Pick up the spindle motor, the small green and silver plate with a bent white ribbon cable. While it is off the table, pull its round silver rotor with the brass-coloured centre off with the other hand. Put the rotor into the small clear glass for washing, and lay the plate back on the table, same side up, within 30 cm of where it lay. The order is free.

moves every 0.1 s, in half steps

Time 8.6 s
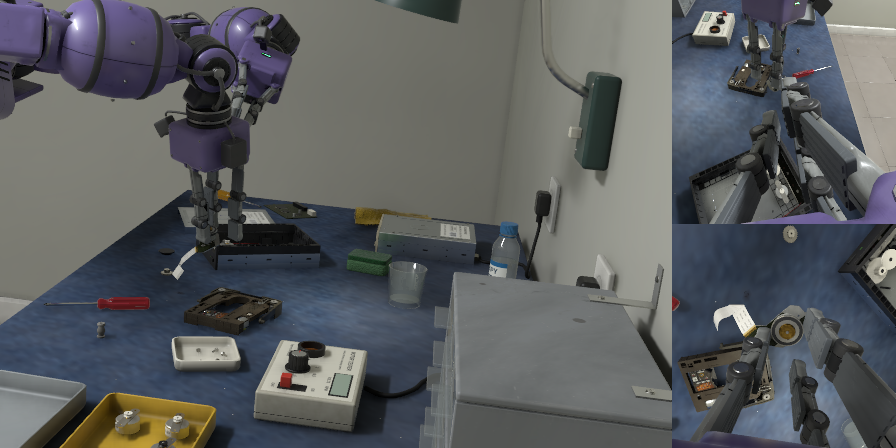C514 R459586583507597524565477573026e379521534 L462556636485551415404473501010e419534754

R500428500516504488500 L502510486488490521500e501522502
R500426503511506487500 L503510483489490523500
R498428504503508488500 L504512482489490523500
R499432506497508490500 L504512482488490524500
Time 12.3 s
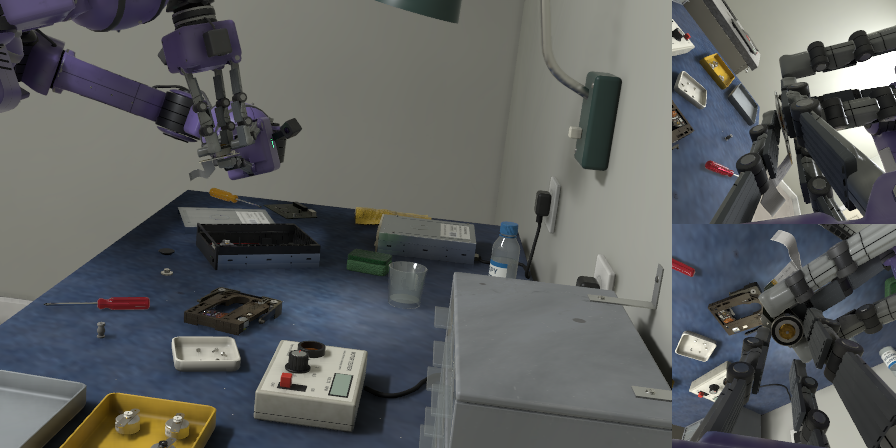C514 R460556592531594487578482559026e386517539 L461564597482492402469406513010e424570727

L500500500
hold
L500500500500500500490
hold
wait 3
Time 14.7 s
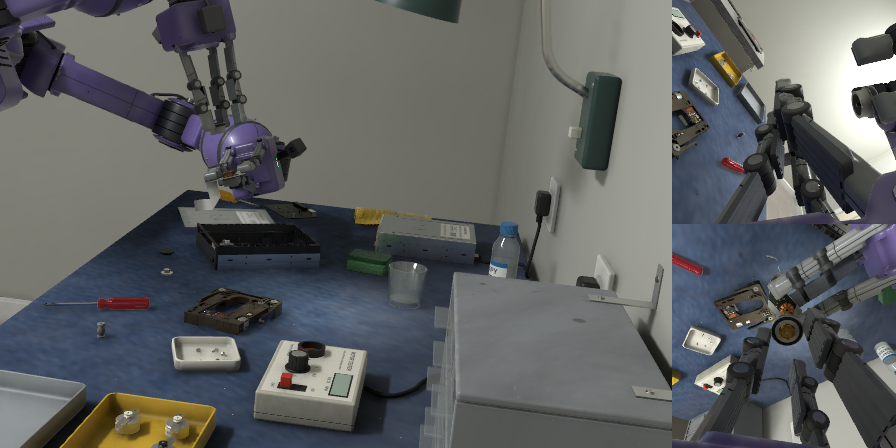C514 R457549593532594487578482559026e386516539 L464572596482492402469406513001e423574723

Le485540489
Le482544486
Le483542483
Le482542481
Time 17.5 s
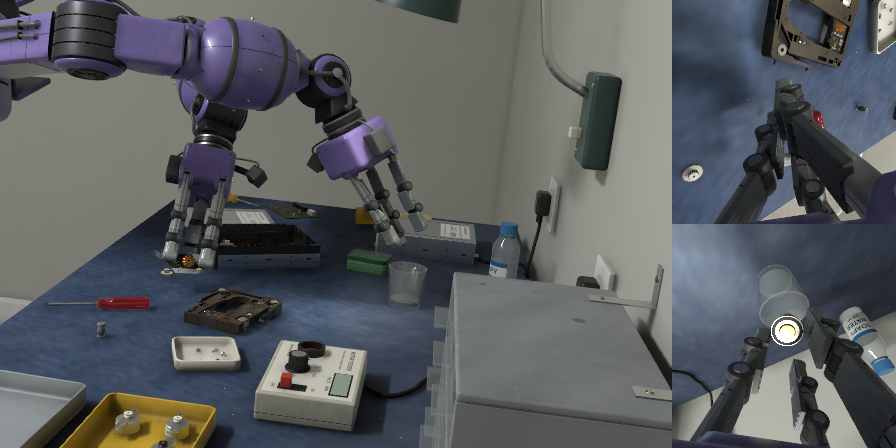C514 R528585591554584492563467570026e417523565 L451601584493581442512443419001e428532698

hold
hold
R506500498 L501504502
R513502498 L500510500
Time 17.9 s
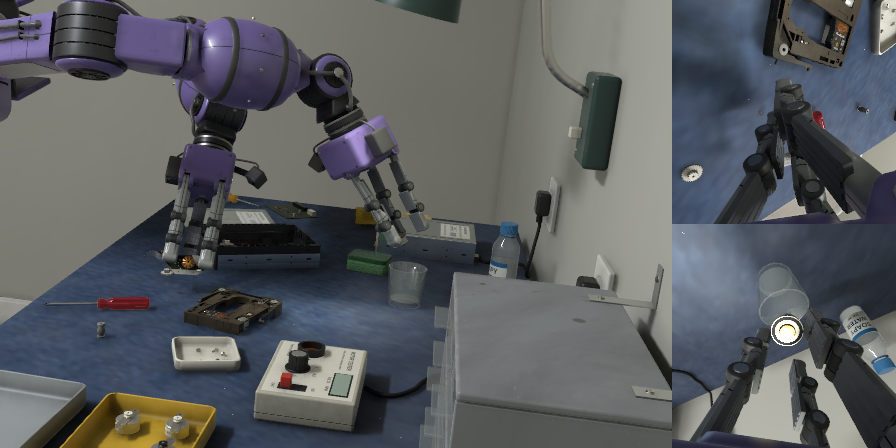C514 R529585590554584492563466570026e417523565 L451601584493581442512443419001e428532697

R520512498 L500520500
R525520497 L500528500
R518524497 L500526500
R509522499 L500520500
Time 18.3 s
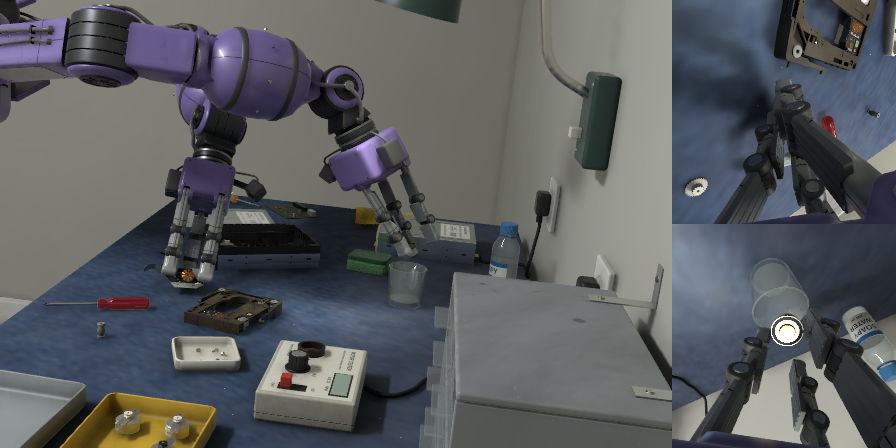C514 R533589590553584492563467570026e420525569 L451606584493581442513443419001e428535697

R502516499 L500514500
R500512500500500500510 L500510500500500500510
R500508500500500500509 L500506500500500500506
R500502500
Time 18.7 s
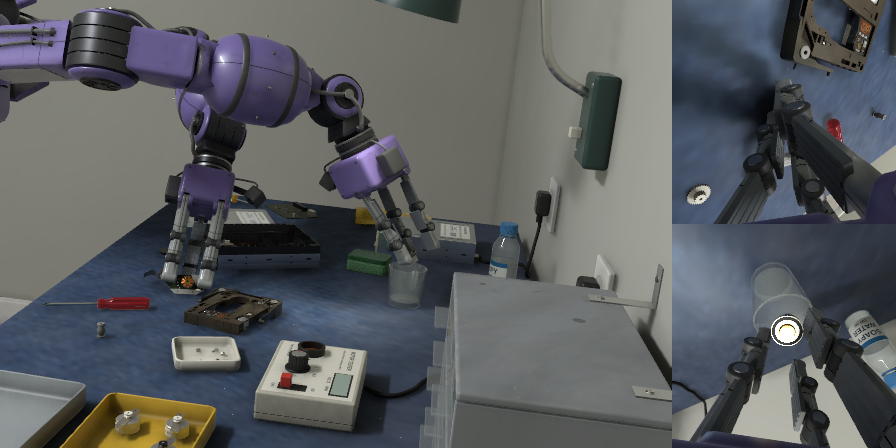C514 R533592590554584492563467570026e421527570 L451609584493581442513443419001e428537697

hold
hold
hold
hold
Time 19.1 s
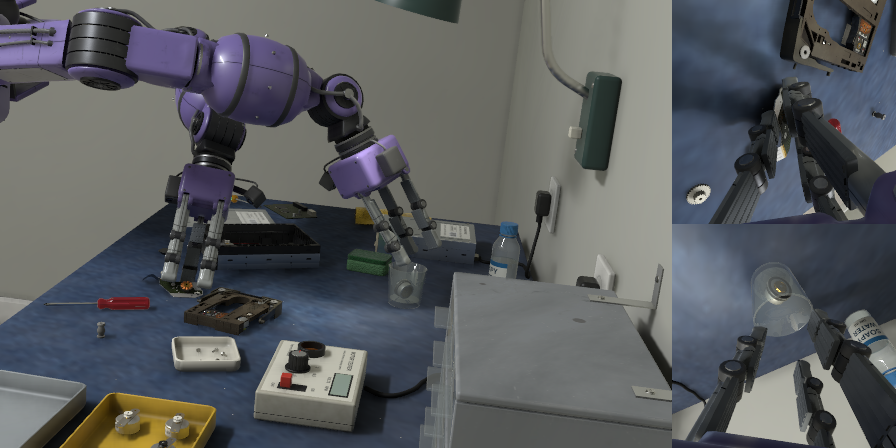C514 R533591590554584492563467570035e421527569 L451609584493581442513443419012e428537697

hold
hold
hold
hold
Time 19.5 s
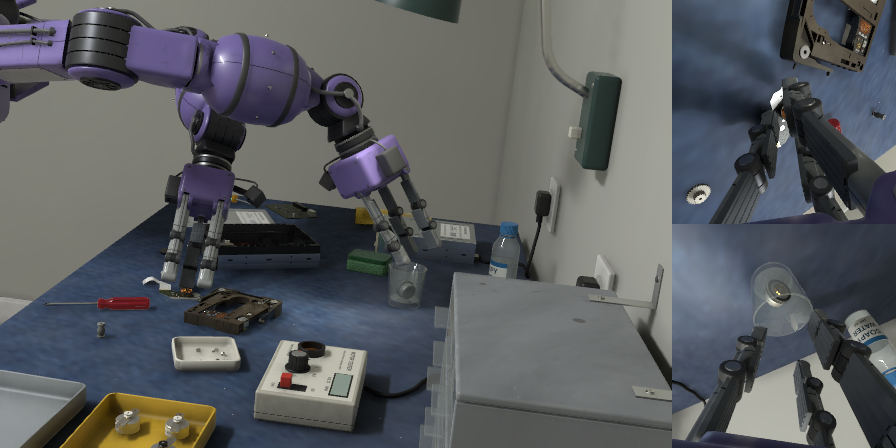C514 R533591590554584492563467570035e421526569 L451609584493581442513443419012e428537697

R498496501 L500500503
R496488501 L500500507
R490480500 L500500510
R480474500500500500540 L501500514
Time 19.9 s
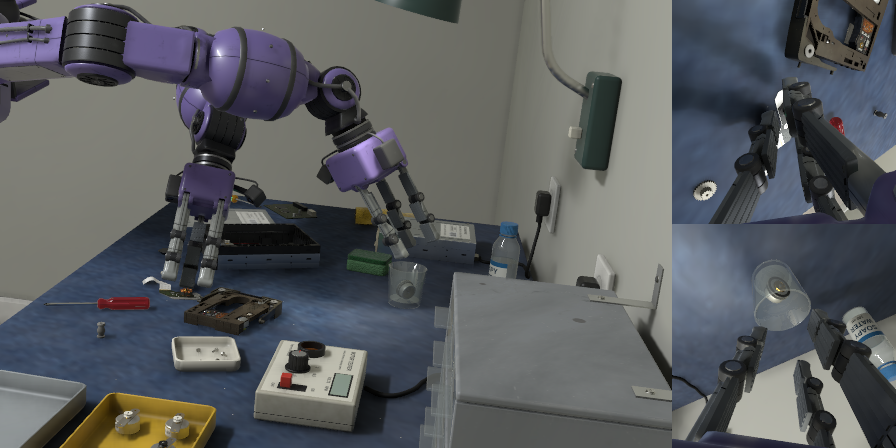C514 R532588590554584492563466570035e420525568 L451609586493581442512443419012e428536698

R466470500500500500540 L498500518
R453466500500500500540 L499498523500500500540
R442470498500500500540 L501490532500500500540
R436476500500500500540 L500478542500502500540
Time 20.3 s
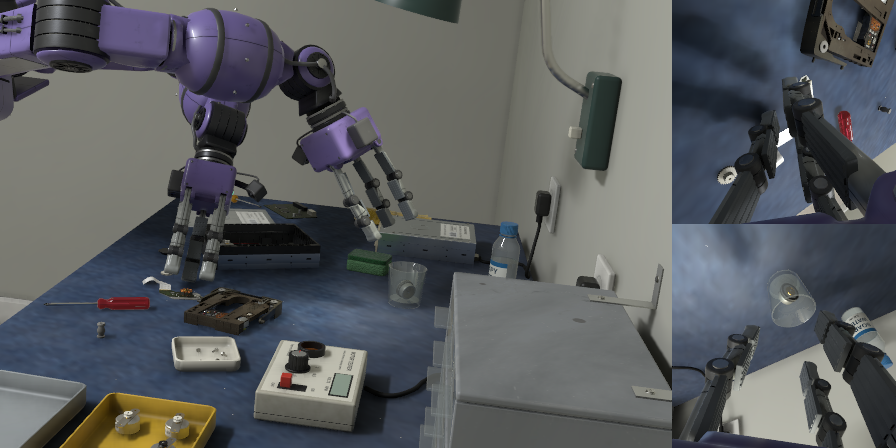C514 R520581590555583491563466570058e413520560 L451607592493581441512442419013e429535704

R436482500501500502531 L500452547500502500540
R442486498 L501430549500500500540
R452492498 L500422542501500502528
R463494500 L501430532
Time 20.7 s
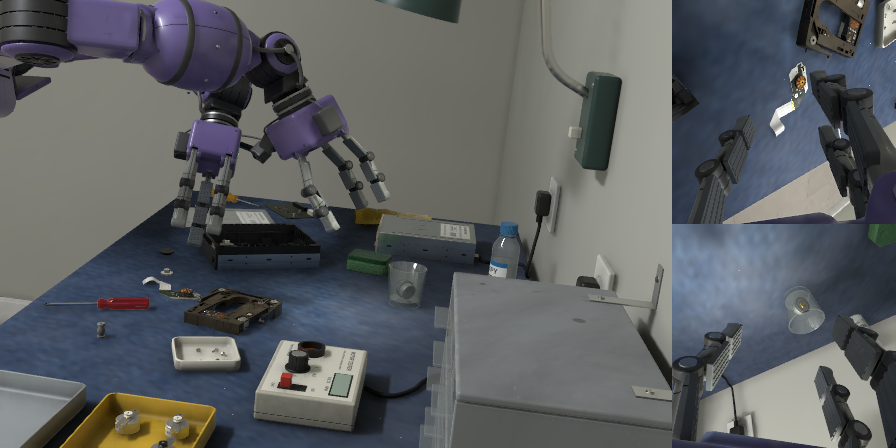C514 R509578589555583492563466570080e404518551 L451594601493581441512442419060e428526715

R474498499 L501450519
R484500499 L500470510500500500500
R493500500 L498486504
hold
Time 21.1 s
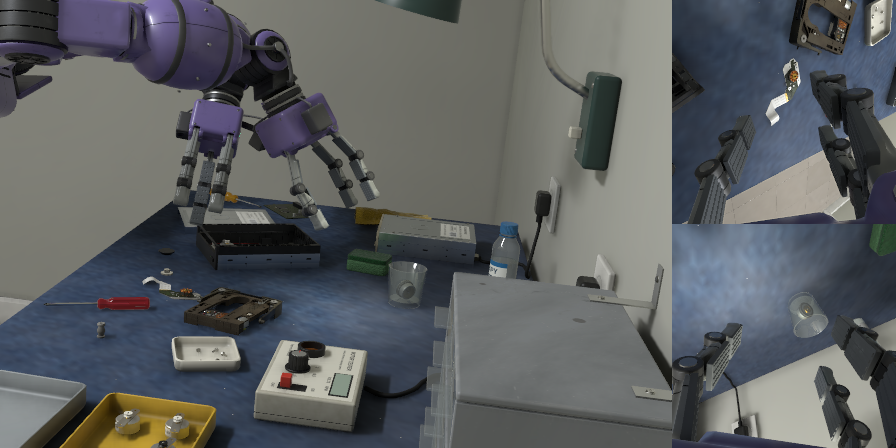C514 R505578589554584492563466570080e401518549 L451586604493581442512443419060e427522718

hold
L502500499
hold
hold
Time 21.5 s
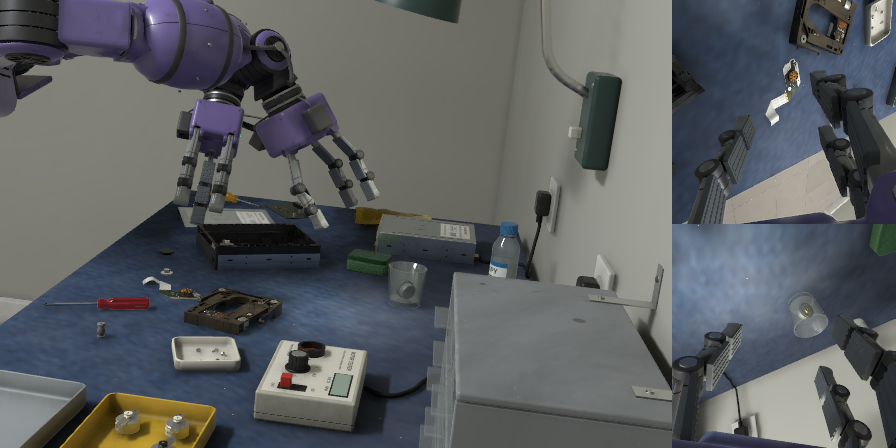C514 R505578589554584492563466570080e401518549 L451586604493581442512443419060e427522718

hold
hold
hold
hold
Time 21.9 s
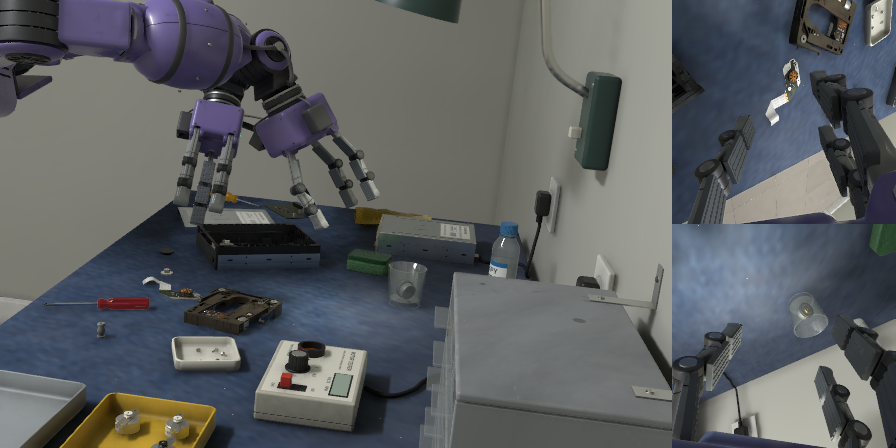C514 R505578589554584492563466570080e401518549 L451586604493581442512442419060e427522718

hold
hold
hold
hold
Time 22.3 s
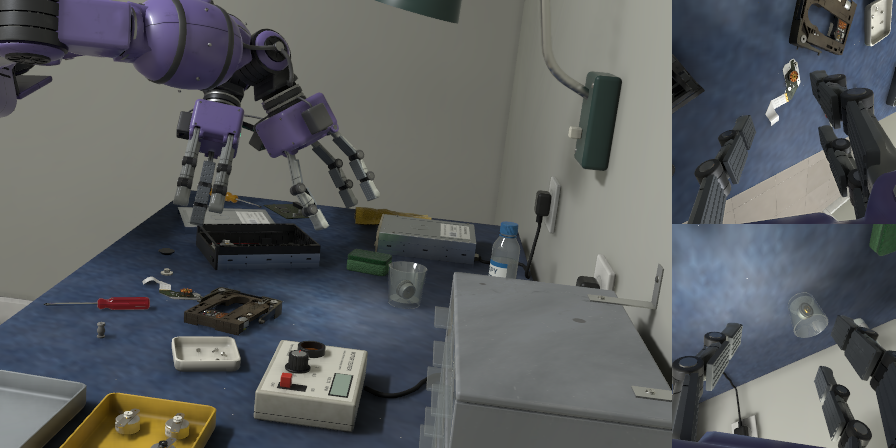C514 R505578589554584492563466570080e401518549 L451586604493581442512442419060e427522718

done
